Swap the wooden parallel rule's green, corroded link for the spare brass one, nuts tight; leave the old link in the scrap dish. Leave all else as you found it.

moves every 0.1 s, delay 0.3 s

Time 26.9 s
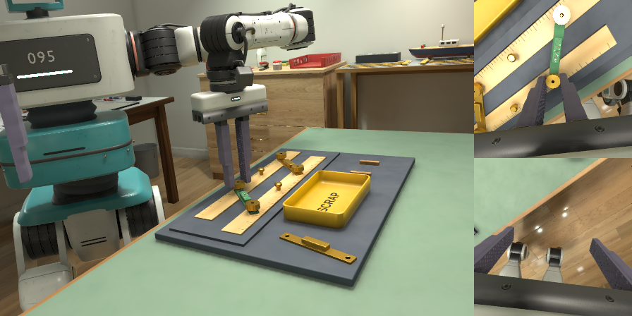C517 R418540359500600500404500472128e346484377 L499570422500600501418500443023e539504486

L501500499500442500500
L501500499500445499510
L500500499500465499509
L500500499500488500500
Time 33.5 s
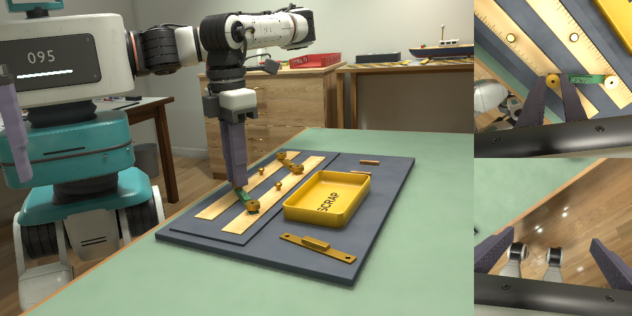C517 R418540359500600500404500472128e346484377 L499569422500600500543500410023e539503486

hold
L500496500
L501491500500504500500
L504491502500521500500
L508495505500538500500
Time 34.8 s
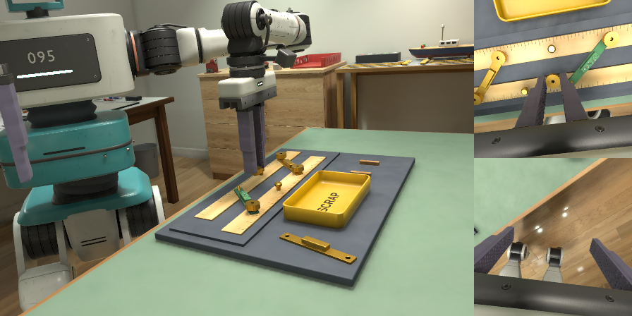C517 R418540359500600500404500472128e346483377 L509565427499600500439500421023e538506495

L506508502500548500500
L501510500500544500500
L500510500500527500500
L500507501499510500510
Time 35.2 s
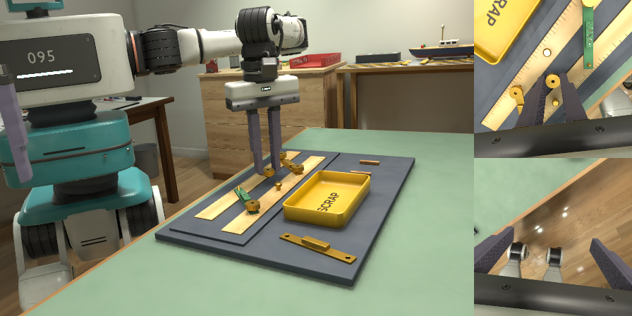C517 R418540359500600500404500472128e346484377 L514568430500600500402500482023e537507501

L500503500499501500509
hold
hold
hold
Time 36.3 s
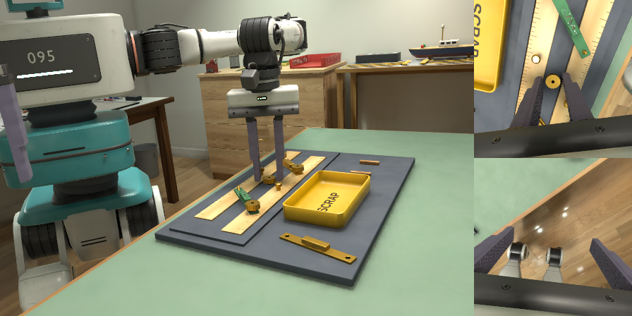C517 R418540359500600500404500472128e346483377 L514572430500600500401500515032e537508502

L495493482500555500500
L494494478500556500500
L493495476500557500500
L493496476499557500500e501494474
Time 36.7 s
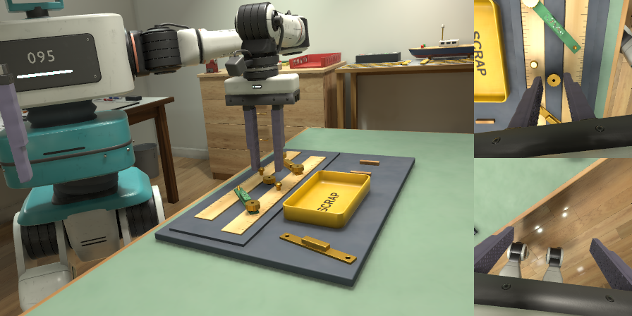C517 R418540359500600500404500472128e346483377 L513566428500600500413500549035e538507498

L494498476499557500500
L494498475499557500500
L494500476500556500500
L494501476500556500500
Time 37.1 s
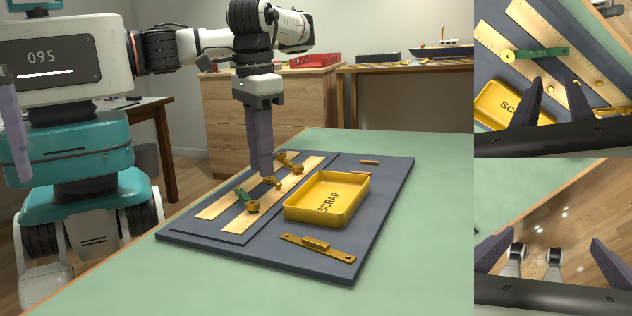C517 R418540359500600500404500472128e346483377 L510564418500600501479499598035e539505486

L493502476499557500500e497496476
L493503477499557500500
L495504481499557500500
L497505485500553500500
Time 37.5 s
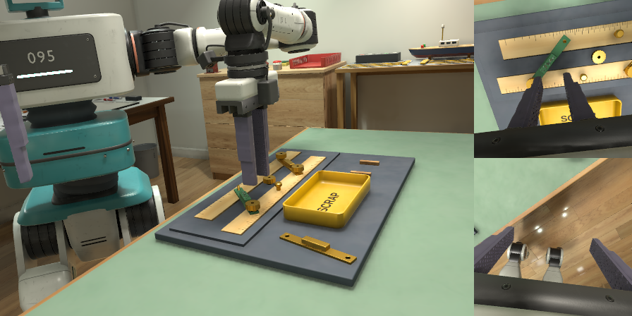C517 R418540359500600500404500472128e346483377 L507563407500600501560499580035e538505475

L499503492499533500500
L499501498
hold
L500499500500500500500
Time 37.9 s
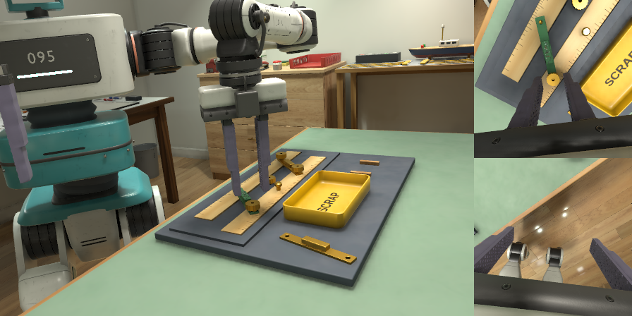C517 R418540359500600500404500472128e346484377 L504565399500600501600500508035e536504466

hold
L500500500
L500501500
L500507500
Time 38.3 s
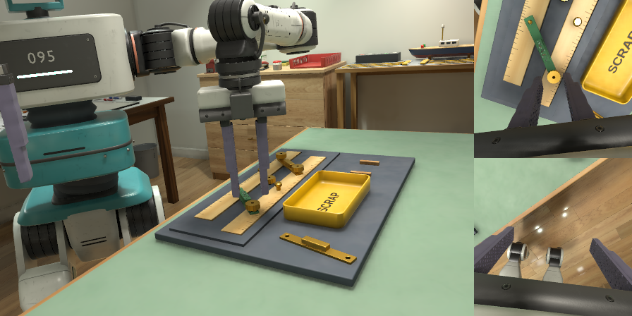C517 R418540359500600500404500472128e346484377 L504565398500600500600500498035e536505466

L501512500
L501513501
L501510500
L500505500
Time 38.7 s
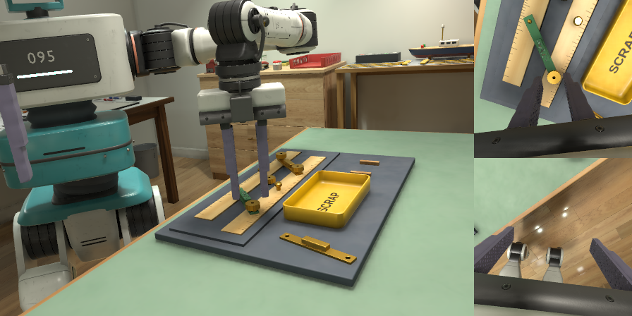C517 R418540359500600500404500472128e346484377 L504567398500600500600500498035e536505466

hold
hold
L500500500500499500465
hold
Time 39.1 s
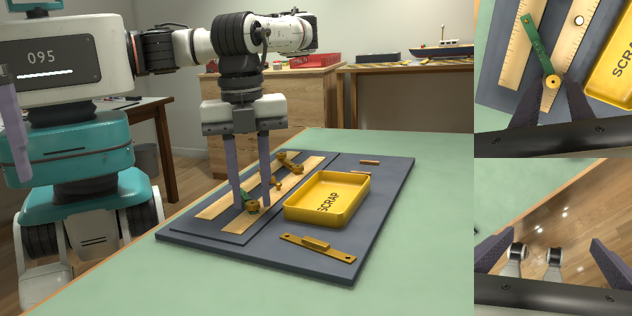C517 R418540359500600500404500472128e346484377 L504571398500600500600500498035e536506466

hold
hold
hold
hold
hold
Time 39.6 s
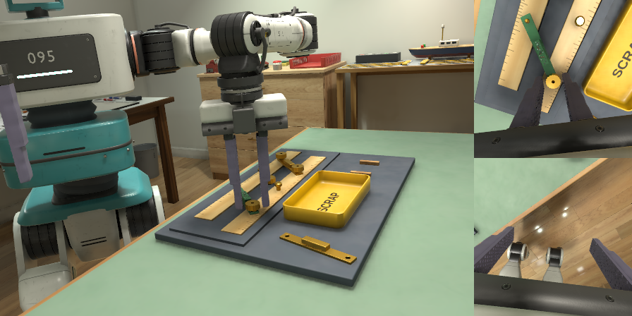C517 R418540359500600500404500472128e346484377 L505571398500600500600500499024e536506466

hold
L499500500500476501500e500497501
L499500500500451501500
L499500500500442500500
L499500500500442500500
L499500500500442500500e500499500
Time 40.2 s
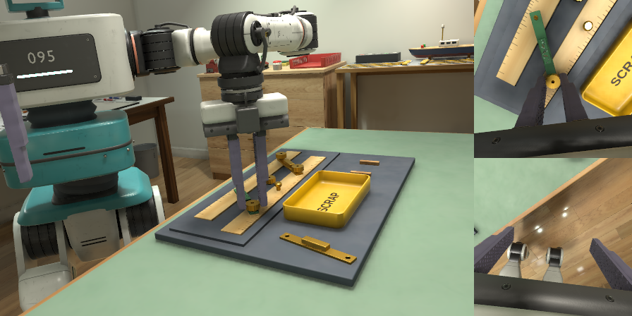C517 R418540359500600500404500472128e346483377 L504571398500600500597500523024e536506466

L499500500500442500500
L499500500500442500500
Re500501500 L499500499500441501500e500498499
L499500499500441501500
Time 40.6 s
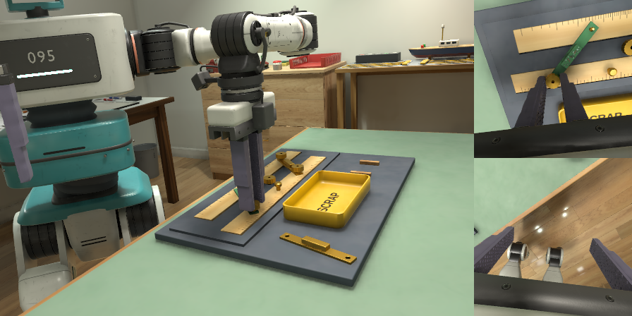C517 R418540359500600500404500472128e346483377 L505571398500600500544500590024e536506466

L499500499500442500500
L499500499500442500500
L499500499500441500500e499497498
L499500499500441500500
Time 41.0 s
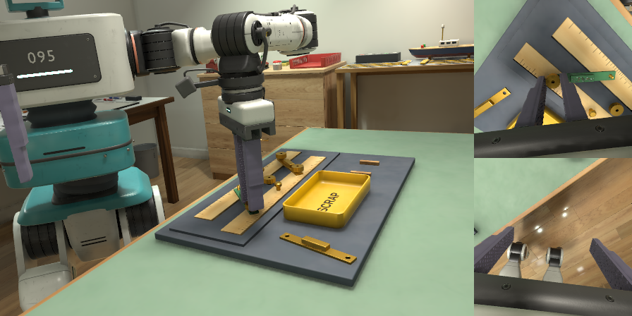C517 R418540359500600500404500472128e346484377 L505571398500600500458500591024e536506466

L499500499500442500500
L499500499500442500500
L499500499500441500500e500498500
L500500499499441500500
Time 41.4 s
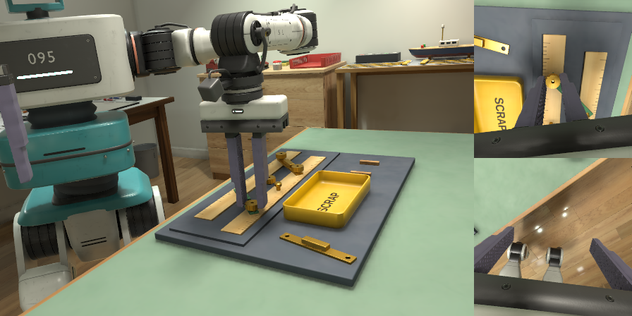C517 R418540359500600500404500472128e346484377 L504570398500600501403500525024e536505466

L500500499499442500500
L500500499500442500500
L500500499500441500500e499497498
L500500499500441500500
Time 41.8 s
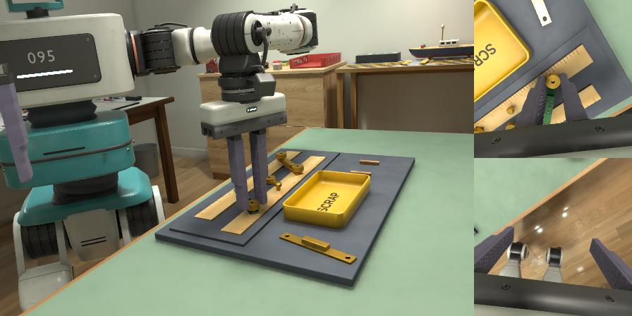C517 R418540359500600500404500472128e346484377 L504570398500600500419500441024e536505466

L500500499500442500500
L500500499500442500500
L500500499500445500510
L500500500500466500508e499497498
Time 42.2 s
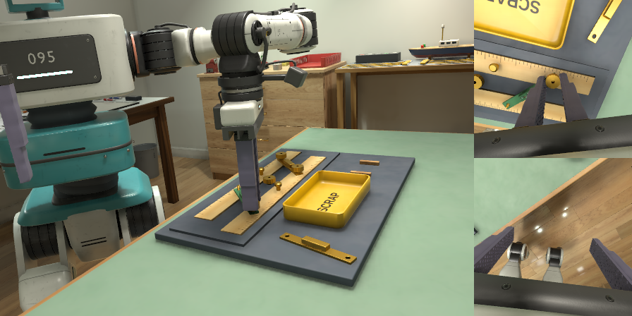C517 R418540359500600500404500472128e346484377 L504570398500600500494500400024e536505466

L500500500500488500500
hold
hold
hold
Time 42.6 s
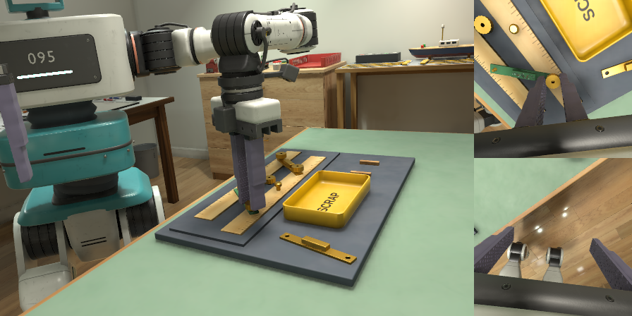C517 R418540359500600500404500472128e346484377 L504570398500600500554500416024e536505466

L500500500501504500500
L500498500500524500500
L500496500500546500500
L500497500500557500500
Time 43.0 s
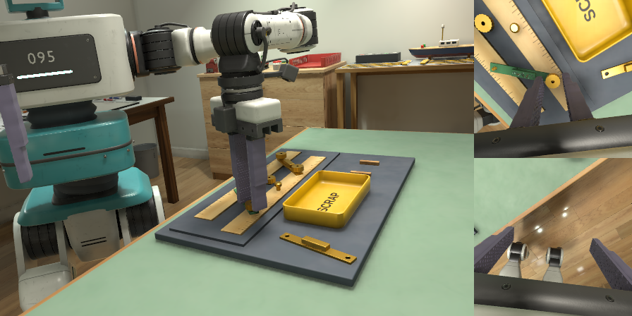C517 R418540359500600500404500472128e346484377 L504570398500600500554500416032e536504466

L500499499500559500500e500498500
L500500500500559500500
L500500500500558500500
L500500500500558500500
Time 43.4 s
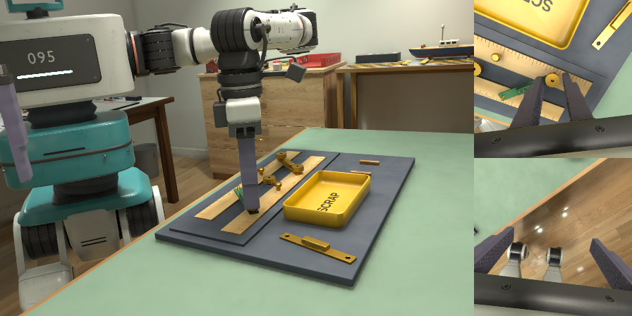C517 R418540359500600500404500472128e346484377 L504569398500600500488500401032e536505466

L500500500500559500500
L500500500500559500500e500499500
L500500500500558500500
L500500500500558500500
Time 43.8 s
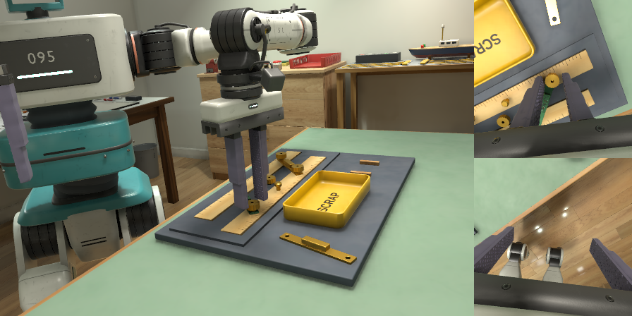C517 R418540359500600500404500472128e346484377 L504569398500600500416500446032e536505466

L500501500500559500500e500500500
L501500500500559500500
L500500500500558500500
L500500500500558500500
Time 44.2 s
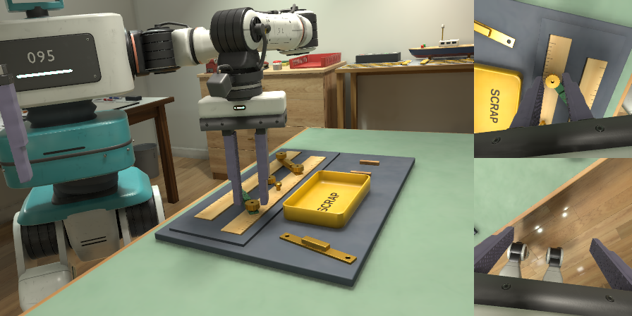C517 R418540359500600500404500472128e346484377 L504569398500600500405500531032e536505466

L500500500500559500500e500498501
L500500500500559500500
L500499500500558500500
L500500500500558501500
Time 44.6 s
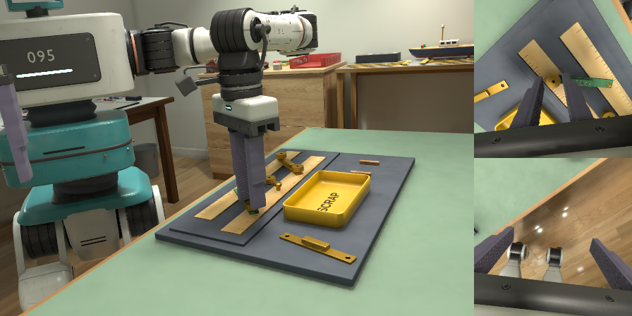C517 R418540359500600500404500472128e346483377 L504569398500600500464500593032e536506466

L500501500500558501500e500498501
L501500500499558500500
L500500500499559500500
L500502500500559500500
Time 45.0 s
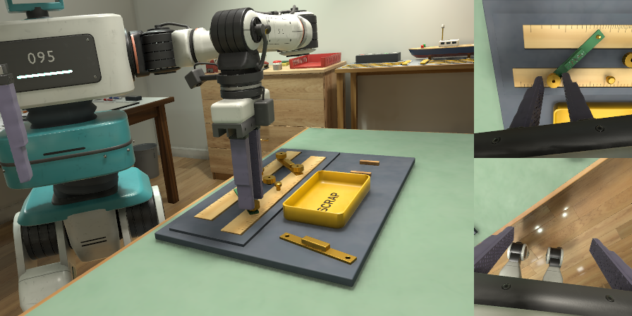C517 R418540359500600500404500472128e346484377 L504569398499600501549499587032e536506466

L500503500500554500468
L500502500500534500500
hold
L500501500500502500500
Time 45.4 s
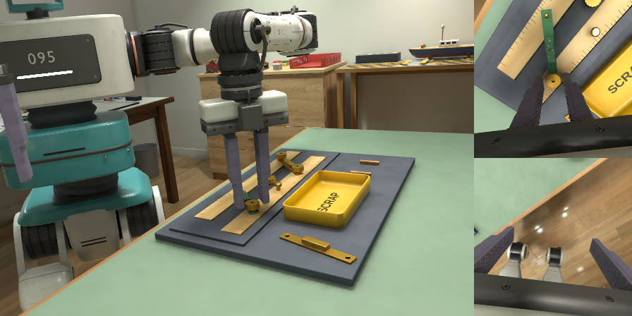C517 R418540359500600500404500472128e346484377 L504570398500600500598500518032e536506466

hold
hold
hold
hold
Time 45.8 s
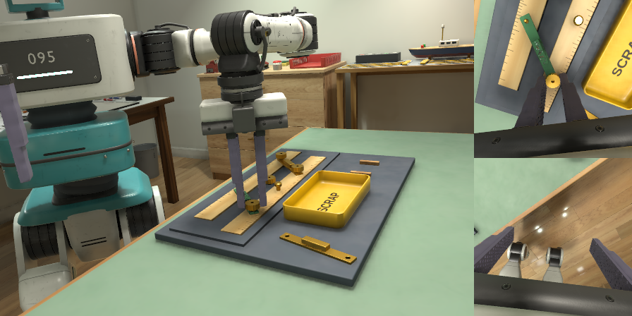C517 R418540359500600500404500472128e346484377 L504570398500600500600500497023e536507466

L500501500500475500500e500496501
L500500500500450500500
L499500500500442500500
L499500500500442500500
L499500500500442500500
L499500500500441500500e500496501
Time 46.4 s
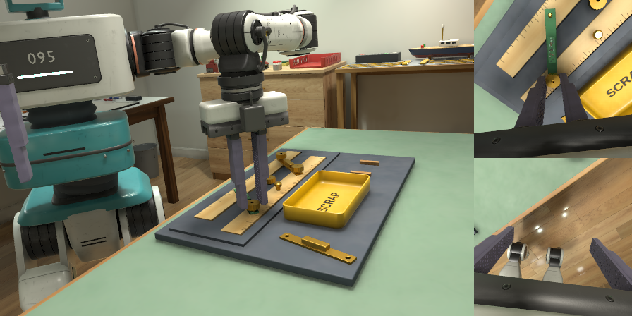C517 R418540359500600500404500472128e346484377 L505570398500600500590500544023e536506466

L499500500500441500500
L499500500500442500500
L499500500500442500500
L499500500500442500500
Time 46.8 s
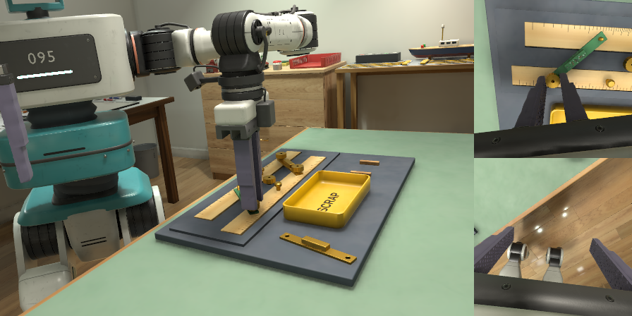C517 R418540359500600500404500472128e346484377 L505570398500600500523500597023e536506466

L499500500500442500500e500499500
L499500499500441500500
L499500499500441500500
L499500499500442500500e500499500
